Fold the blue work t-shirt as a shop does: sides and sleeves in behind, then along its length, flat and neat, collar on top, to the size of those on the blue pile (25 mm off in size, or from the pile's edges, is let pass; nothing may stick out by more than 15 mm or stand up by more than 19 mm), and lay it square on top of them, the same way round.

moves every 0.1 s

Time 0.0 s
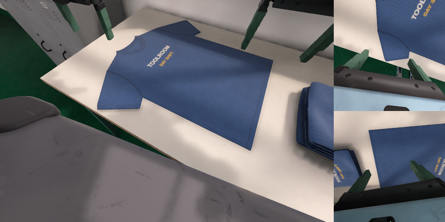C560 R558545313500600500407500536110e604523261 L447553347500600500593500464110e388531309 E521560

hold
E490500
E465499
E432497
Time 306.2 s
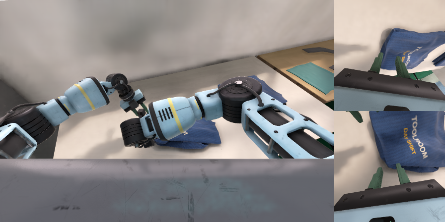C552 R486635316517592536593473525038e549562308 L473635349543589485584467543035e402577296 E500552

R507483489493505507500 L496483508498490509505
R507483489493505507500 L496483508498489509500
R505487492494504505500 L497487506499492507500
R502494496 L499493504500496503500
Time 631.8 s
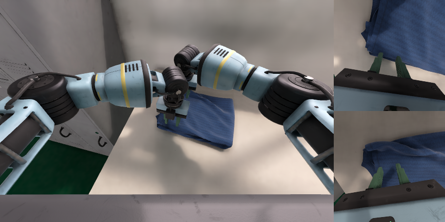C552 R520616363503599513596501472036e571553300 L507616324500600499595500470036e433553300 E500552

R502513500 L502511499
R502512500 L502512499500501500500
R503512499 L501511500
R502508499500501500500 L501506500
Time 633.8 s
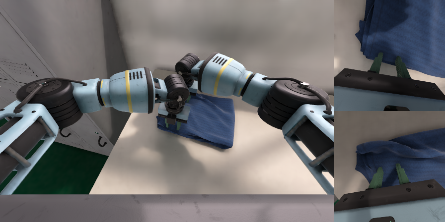C552 R521622361504599513596500471036e573557299 L508622322500600499595500469036e434556300 E500552

R503501491 L502501492
R503502491 L502501492
R503502492 L502501491
R503502492 L503501491
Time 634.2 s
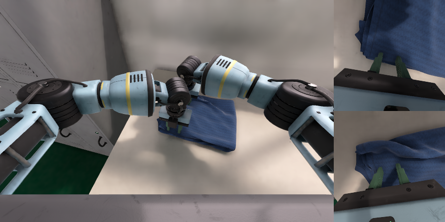C552 R522622358503599513596501471036e577557298 L509622318500600499595500469036e434556300 E500552

R503502491 L503501492
R503502491 L503501492
R503502492 L502501492
R502502492 L502501491
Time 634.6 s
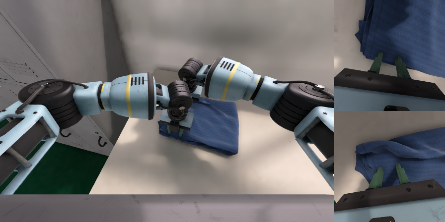C552 R523622355503599514596501471036e580558298 L510622315500600499595500469036e435557300 E500552

R503503491 L502501491500500500500
R503503491 L503501492
R503502491 L503501492
R503503491 L503501492
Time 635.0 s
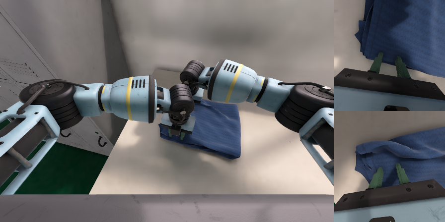C552 R524622351503599513596501471036e584558297 L511622311500600500595500469036e435557300 E500552

R503503492 L502501492
R502503494 L501501494
hold
L500501500
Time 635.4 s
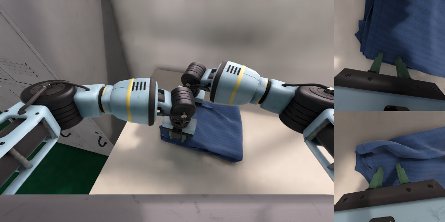C552 R525623348503599513596501471036e586558296 L512622309500600500595500469036e435557300 E500552

hold
R500501500500500500504 L500500500
R500493500 L500493500
R501484500500500500505 L500484501500500500504
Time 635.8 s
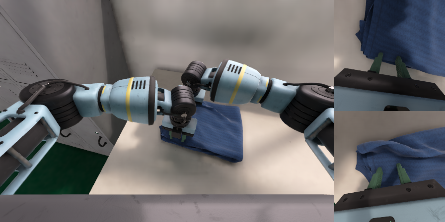C552 R525620348504599513596501471045e586557296 L512620308500600499595500469038e435557300 E500552

R501477500 L500479501
R499476501500500500505 L499479500500500500503
R494482506499500499500 L495485501500500499500
R490491512498500498504 L489491502500500498503
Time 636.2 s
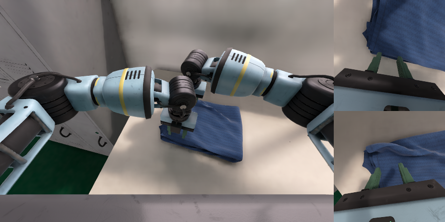C552 R524612350504599513596499471054e585553298 L510613309501600500595499469046e433553300 E500552

R487495516498501497500 L486494502499500497500
R487496516498501497504 L486494503499500496503
R488496516498501497500 L486495502499500496500
R488496516498501497504 L486495502499500497503
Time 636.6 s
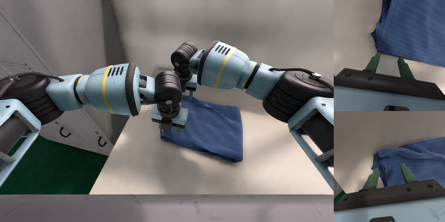C552 R519611356508599509595495470058e573551300 L505611310506600499595494469049e425552299 E500552

R487495516498501497500 L486494502499500497500
R488496515499500497500 L487494502499500497500
R493497509500500498500 L491497502
R498499503 L497499500500500499500
